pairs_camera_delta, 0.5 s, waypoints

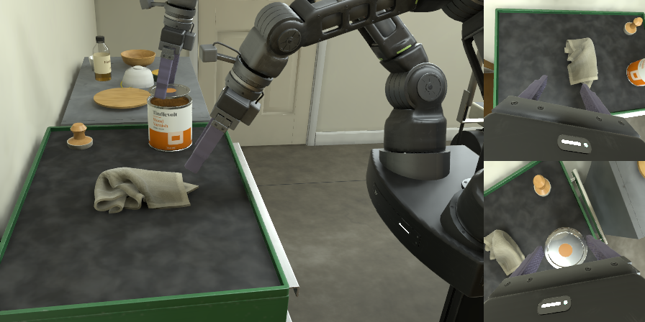R -181 -179 1180, -25 86 44, 5 -44 89, 102. L -77 -14 893, -52 73 43, 12 -44 89, 80. Camera 1489, 5 -89 -45

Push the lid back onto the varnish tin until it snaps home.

R: position x=+0 y=+0 z=+0 rotation rx=+0.0 ry=+0.0 rz=+0.1 grip=-9 | L: position x=+38 y=+0 z=-32 rotation rx=-0.2 ry=+0.3 rz=-0.9
